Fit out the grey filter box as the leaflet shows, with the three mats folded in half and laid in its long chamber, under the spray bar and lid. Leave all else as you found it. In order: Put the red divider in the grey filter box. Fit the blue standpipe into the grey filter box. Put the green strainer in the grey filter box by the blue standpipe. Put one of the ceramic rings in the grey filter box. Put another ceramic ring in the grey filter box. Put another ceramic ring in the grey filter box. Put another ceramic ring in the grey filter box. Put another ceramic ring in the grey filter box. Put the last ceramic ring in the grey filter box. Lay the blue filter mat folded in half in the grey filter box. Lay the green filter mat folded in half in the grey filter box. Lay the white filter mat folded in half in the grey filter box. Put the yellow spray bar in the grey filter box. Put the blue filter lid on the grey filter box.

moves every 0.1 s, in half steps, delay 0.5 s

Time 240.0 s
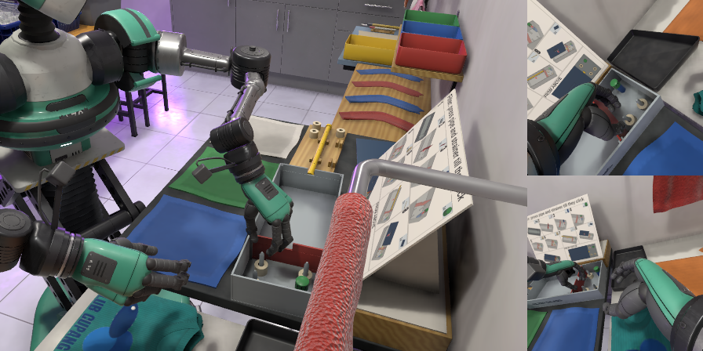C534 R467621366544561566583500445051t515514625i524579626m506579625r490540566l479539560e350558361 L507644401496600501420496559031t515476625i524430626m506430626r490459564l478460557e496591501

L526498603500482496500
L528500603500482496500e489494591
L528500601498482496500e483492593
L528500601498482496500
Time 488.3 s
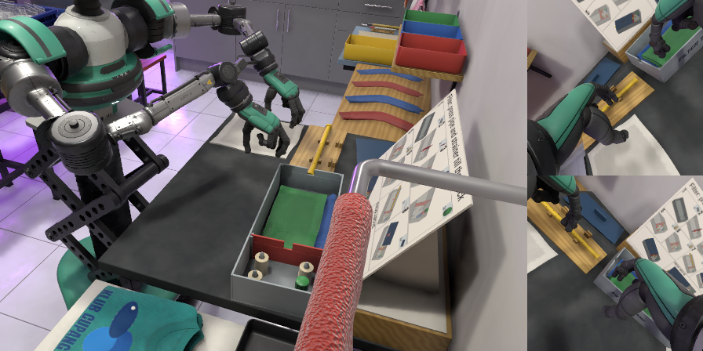C534 R505636476499600499600501491062t515508625i523585625m506585625r490540566l478539560e419604423 L519636521500600499412501548061t515492624i523415626m506415625r490460566l479461560e476592616

R482524585500502500500e529508553 L486528585
R482532583500502500500e525510555 L486536583500502500500
R482542579e521514554 L486544579
R483546575500502500500 L487546575
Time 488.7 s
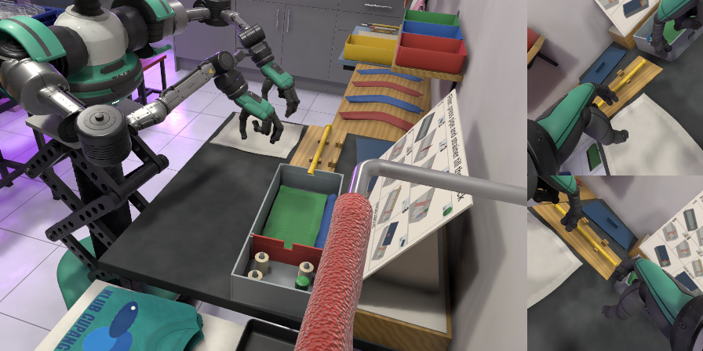C534 R502637498499600500599501489062t515508625i523585625m506585625r490540566l478539560e428605435 L516638542500600500412500548061t515492624i523415626m506415625r490460566l479461560e458588634

R484540561 L488542561
R487528545e509502531 L492528543500502500500
R494514521500500498500e507492513 L496516524e481500504
R497504508
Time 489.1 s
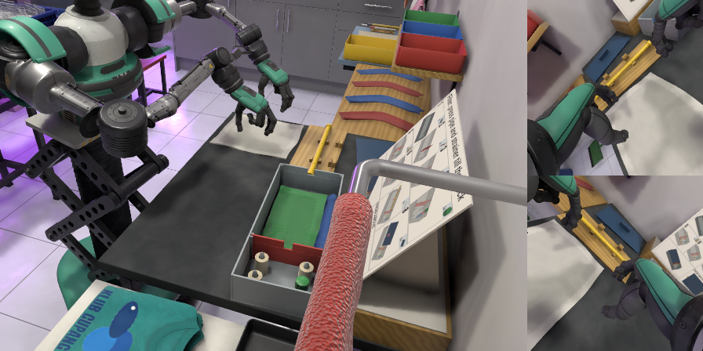C534 R499643515499600500599501488062t515508625i523585625m506585625r490540566l478539560e434607446 L513644560500600500413500549061t515492624i523415626m506415625r490460566l479461560e442584642

hold
hold
hold
hold
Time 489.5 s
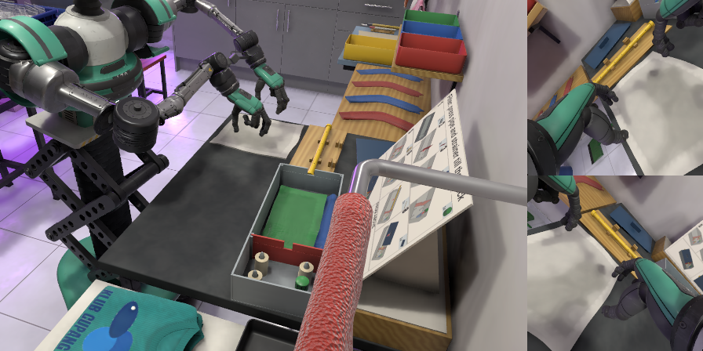C534 R496650526499600499599501487062t515508625i523585625m506585625r490540566l478539560e436608453 L511651571500600500414500550061t515492624i523415626m506415625r490460566l479461560e435581644

hold
L500498498
hold
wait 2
R500506500 L500508498
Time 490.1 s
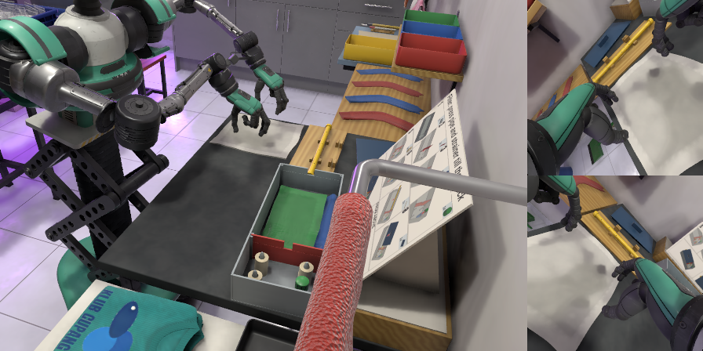C534 R496650527500600499599500487062t515508625i523585625m506585625r490540566l478539560e436608453 L511652571500600500414500550061t515492624i523415626m506415625r490460566l479461560e435582644

R502514498 L500516498
R504526498 L502526498
R506532499 L502532500
R506536501 L502536500
R506534501 L502534498
R504528500 L502528498
R504520498 L500520498
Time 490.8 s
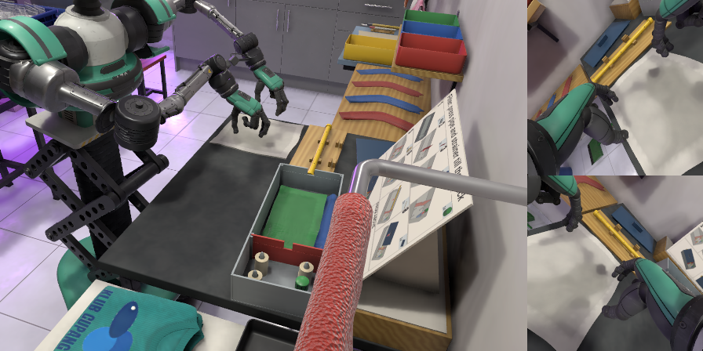C534 R496652526500600499599500487062t515508625i523585625m506585625r490540566l478539560e436610453 L511654571500600500414500550061t515492624i523415626m506415625r490460566l479461560e436582644

R502510498 L500510500
R500504500
hold
hold
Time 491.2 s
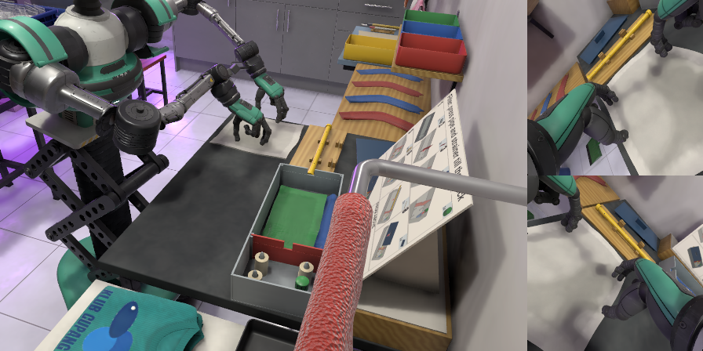C534 R497659527500600499599500487062t515508625i523585625m506585625r490540566l478539560e435612454 L512660571500600500414500550061t515492624i523415626m506415625r490460566l479461560e438583643

L500500500
R500502500 L500504500
R500506500 L500506500
R498508500 L500508500
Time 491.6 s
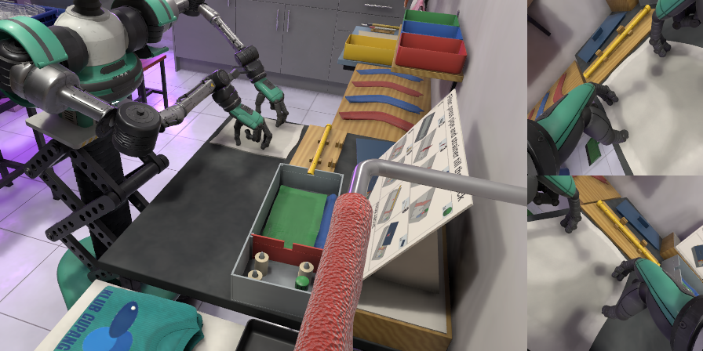C534 R498662526500600499599500487062t515508625i523585625m506585625r490540566l478539560e435613454 L512663571500600500414500550061t515492624i523415626m506415625r490460566l479461560e440584643

R498508500 L498510500
R500508500 Lm500499501
R500508500 Li501499500
R500508500 L500508500
Rt501499500 Li501499500
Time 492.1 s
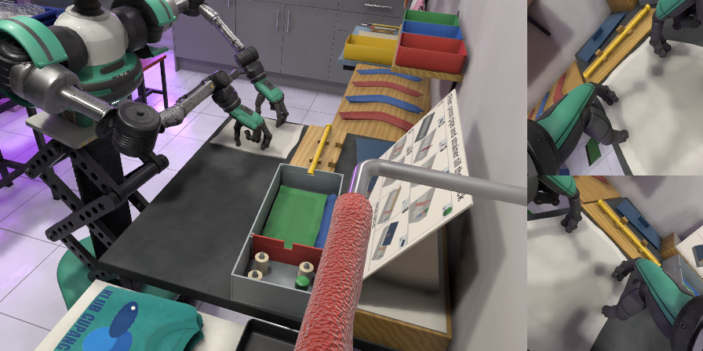C534 R498663526500600499599500487062t515508625i523585625m506585625r490540566l478539560e435613454 L512663571500600500414500550062t515492624i523415625m506415625r490460566l479461560e440584643

hold
Lm501499501
Ri501500500
Lm501498501
Rm500500501
hold
Li500498500
hold
Rt501502500i500497500m500497500 L500506500t500496500i500502500m500502500
Rt501505500i500495500m500495500 Lt500494500i500505500m500505500
Ri500495500 L500508500
Ri500495500m500495500 Li500505500m500505500
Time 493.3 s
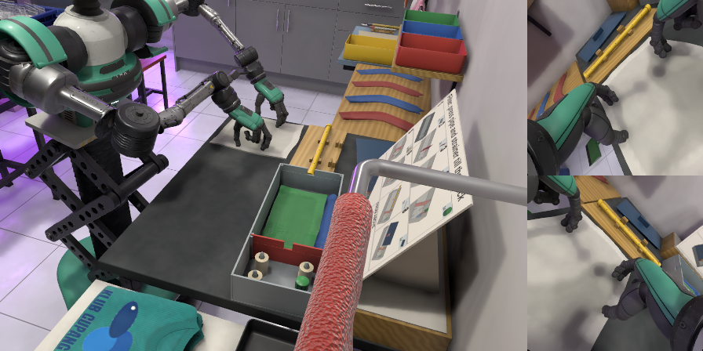C534 R498663526500600499599500487062t515509624i524585625m506585625r490540566l478539560e434614454 L512663571501600500413501550062t515492624i524415625m506415625r490460566l479461560e440584643

R500506500t500501500i500499500m500499500 Lt500499500i500501500m500502500
Rt501517499i499492500m500492499r500501499l501501499 Lt501483499i499507500m500508499r500499498l500500499
Rt502534494i498485498m500484496r500500497l501500497 Lt502467494i499515498m500516496r500500497l500500497
Rt504545488i498478496m499477494l501500497 Lt504455488i498522496m500522494r500500497
Rt504535488i499480495m499481495r500500497l501500497 L498506502t504464488i498521495m499519495r500500497l501499497
Rt501512496i499486497m500489499r500500497l501501497 Lt501487496i499515497m500511499r500500497
R498504498t499499502i500491499m500495501r500500497 L498504504t499504504i500508500m500503502r500500497l501499498
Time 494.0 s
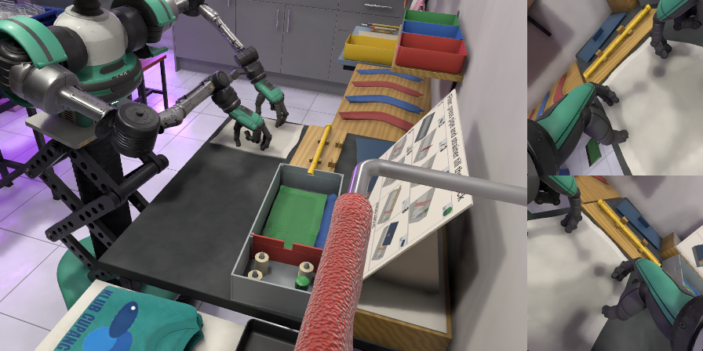C534 R498663526500600499599500487060t515508624i524582625m506585625r490540566l478539560e434614454 L512663570501600500414501550059t515492624i524418625m506417625r490460566l479461560e440584643

R496506498t499494503i500494500m500497501r500500497l500500498 L498506504t498509505i500505500m500501502r500500497l500500498
Rt499493503i500495500m500498501r500501497l500500498 L498508504t498510505i500504500l500500498
R496508500t499493503l500500498 Lt498509504m500500501r500499497l500500498
Rt499494502i500496500m500500501r500501498l500501498 Lt499509503i500503500m500499501l500499498
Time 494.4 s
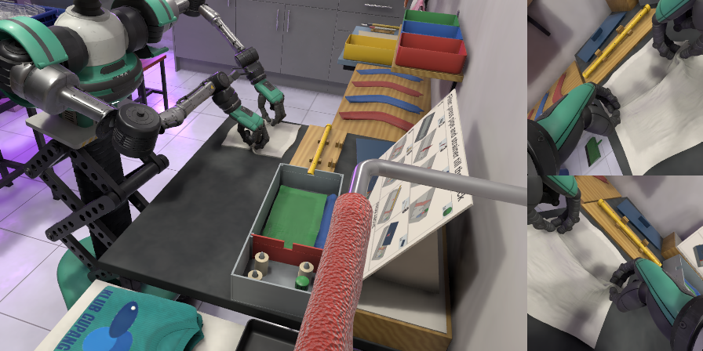C534 R498663526500600500599500487006t517545618i523566623m505565621r490540562l479539556e434614454 L512664570500600499414501550000t518451615i522435623m506438620r490460562l479460556e440584643

Rt499495502r500502499l500501499 L496510504t499508503i500502500l500499499
Ri500497500r500501501l500501501 Lt499508503m500499502r500499501l500500501
R496508502t499496502r500500502l500500502 L496508504i500501500r500499502l500501502
Rt499496501r500500503l501499503 Lm500498501r500500503l501501503
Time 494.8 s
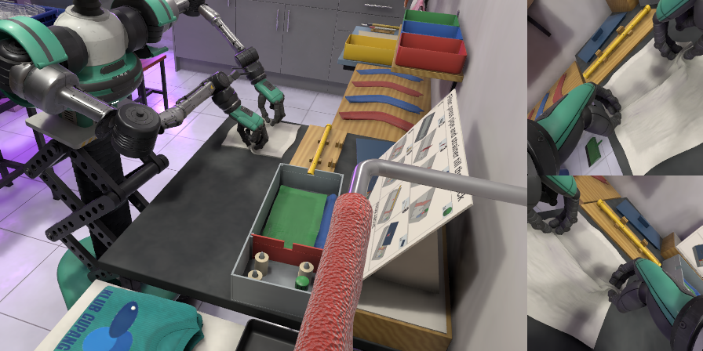C534 R498663526501600500599499487011t516538622i524565625m506563624r490540558l479540553e434614454 L512664570501600499414501550004t517458620i523437624m506440623r490460559l479460553e440584643

Rr500500503l501499503 Lt499504501r500500503
R496506502 Lt499504501l501500502
Rr500499502l500500502 Lr500500502l500500502
Lr500501502
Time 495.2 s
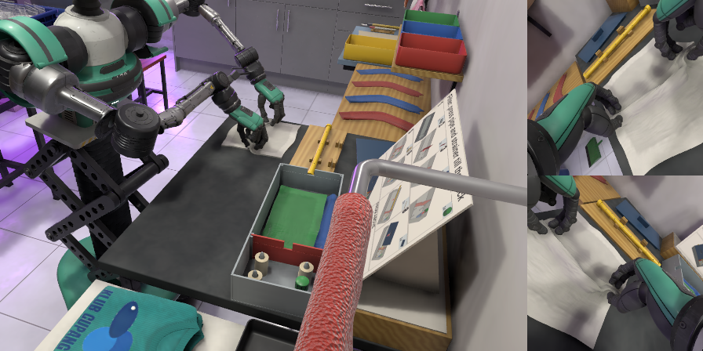C534 R498663526501600500599499487014t516535623i524565625m506563624r490542558l478541553e434614454 L512664570501600499414501550009t516463622i523437625m506440624r490459558l478459553e440584643

Rt500497501r500499502
Ll500500501
Rt500499501l500499501 Lt499503501i500502500m500499501r500500501
Rt500503499i499494499m500498500r500501500 L498506504t500498499i500505499m500501500r499500500
R498504502t501508498i499492499m500495499r500501498l500500498 Lt500493498i500507498m500504499r500499498l500500498
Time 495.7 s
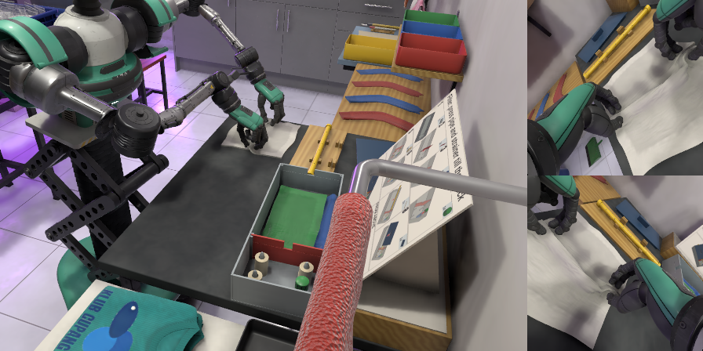C534 R498663526501600500599499487016t515534623i524565625m506563624r490541562l479540557e434614454 L512664570501600499414501550011t516464623i523437625m506439624r490459563l479460557e440584643

Rt501510497i499491498m500494498r500500497l501501497 Lt500492497i499508498r500500497
R498504500r499500497 L498504502m500504499r500500497l501499498
R496502500t500507498i499491498m500495499r499500497l501501498 Lr500500497l501499498
Rl500500498 Ll501499498
Rt500507498r500501497l500500498 Lt501495499m500503499r500499497l500500498
R498504500t501509497i498492497m500495498l500500498 Ll500500498
Ri498491497r500501498l500501498 Li499506499r500499498l500500498
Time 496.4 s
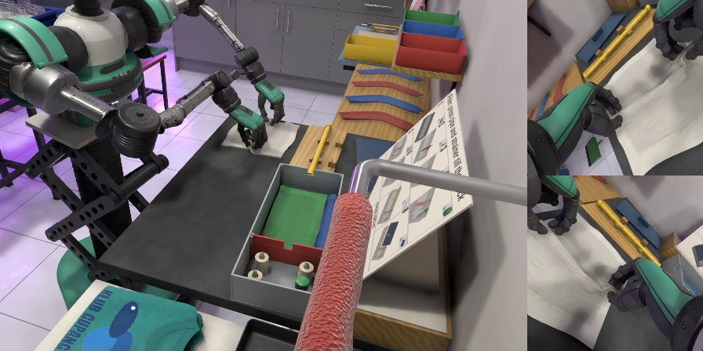C534 R498663526500600500599500487008t516538622i524562625m506560624r490541561l479540555e434614454 L512663570501600499414501550006t516461622i524438625m506441624r490459561l478460556e440584643

Rr500501498 Lt500494499m500504499l500499498
Rl500501499 Li499507498r499499499
Rr500501499 Lt500493498i499508498m500505499r499499499
hold
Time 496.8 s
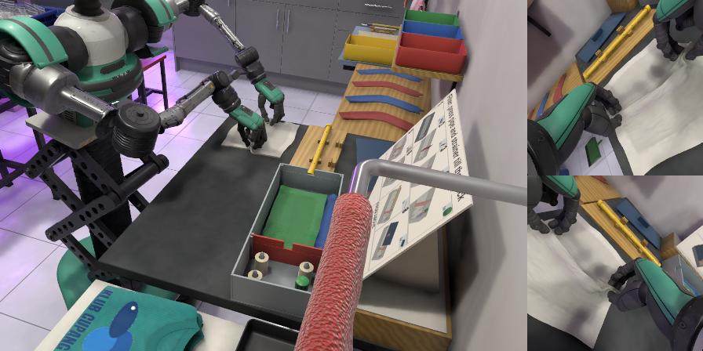C534 R498663526500600500599500487007t516538623i524561626m506560624r490541559l479540553e434614454 L512663570501600499414501550004t516460621i523440625m506442624r490459559l479459553e440584643

R498500500 L496500504m500505498
R498498500 L496496504t501492497i499508497
R498494500 L498494504m499505498
R498490498 L498492502
R498488498 L500490500i499507498
R500488498 L500488500
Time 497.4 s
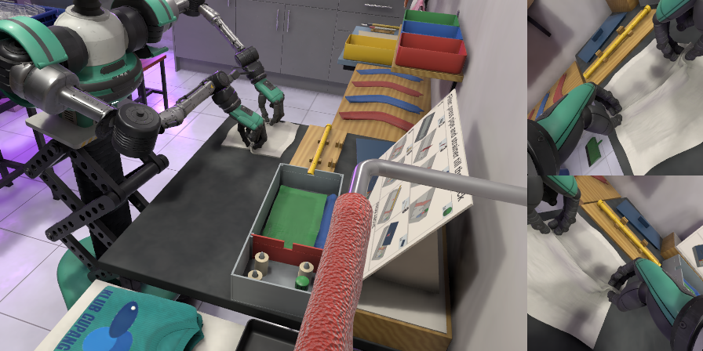C534 R498663526500600500599500487007t516538623i524561625m506559624r490543556l478542551e434614454 L512663570501600500414501550003t516460622i523440626m506442625r490457556l478458551e440584643

R500484500 L500484500
R500480500 L500480500
R500476500 L500474500
R500474500 L500472500
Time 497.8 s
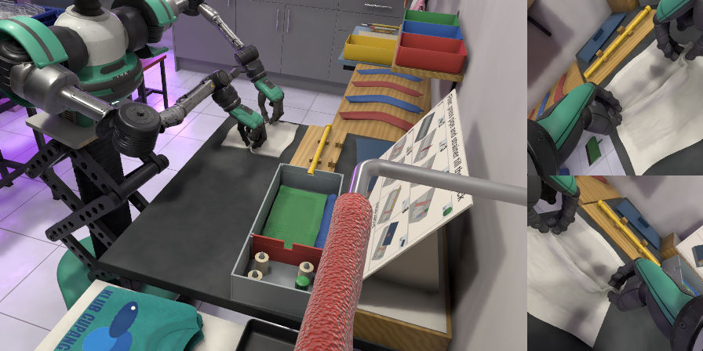C534 R498661526500600499599500487007t516538623i524559625m506559624r490543556l478542551e435613454 L512662571500600500414500550001t516459622i523442625m506444624r490457556l478458551e439583643

R500480500 L500482500
hold
hold
L500500500
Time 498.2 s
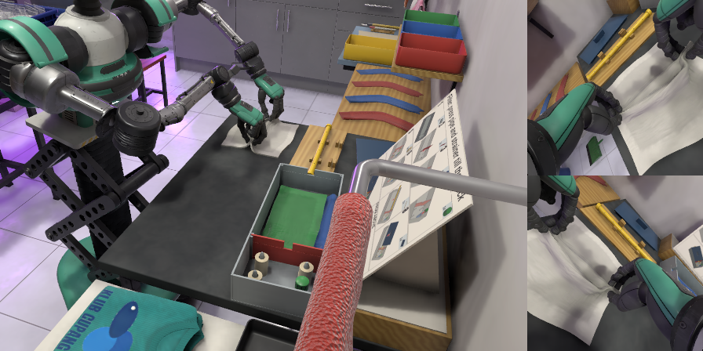C534 R498659526500600500599500487007t516538623i524559625m506559624r490543556l478542551e435612454 L512659571500600500414500550001t516460622i523443625m506444624r490457556l478458551e438583643

hold
L498498500
R498492500 L498492500
R500484500e502488498 L500484500
